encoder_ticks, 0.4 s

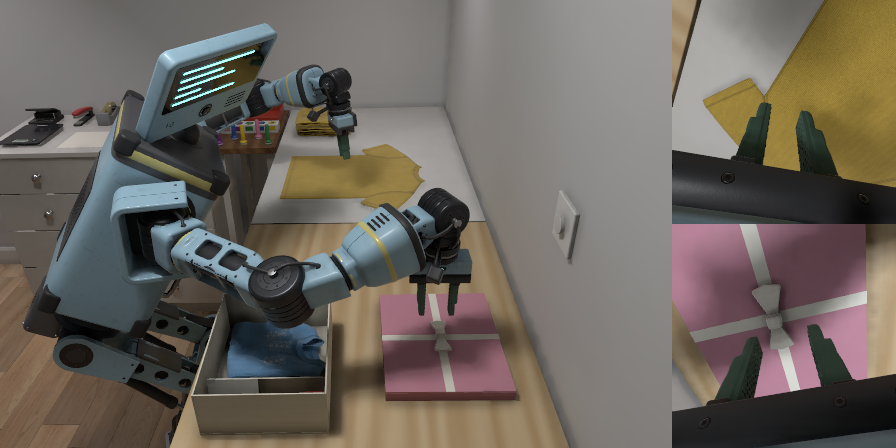R joints 122 60 -67 70 81 -109 -64, 567 -516 897, -1 -1 -100, -95 31 1, 45. L joints 134 35 -81 86 -83 98 -127, 590 182 940, 7 -10 -99, -1 100 -10, 26. Torso joints 277. Base. Camera 179 -1295 1581, 21 84 -50, 96 -27 -4
3432,2732,1287,2847,2969,808,1320,45,3576,2444,1131,3021,1104,3166,601,26,277,0,0,2048

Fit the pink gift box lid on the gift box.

3427,2721,1287,2822,2960,822,1300,45,3576,2444,1131,3020,1104,3166,600,26,277,0,0,2048
